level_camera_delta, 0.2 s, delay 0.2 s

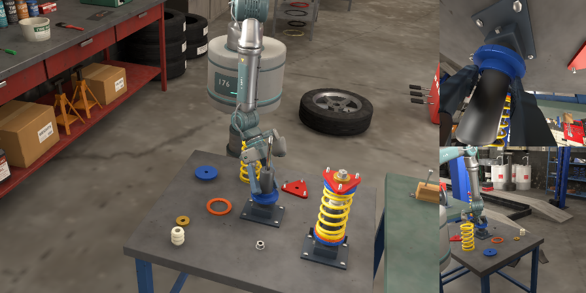R 209 859 1144, 41 73 -55, 80 0 60, 62. Base. Camera 972, 2 53 85, 100 -3 0

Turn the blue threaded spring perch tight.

R504501482500568500490 B500500500
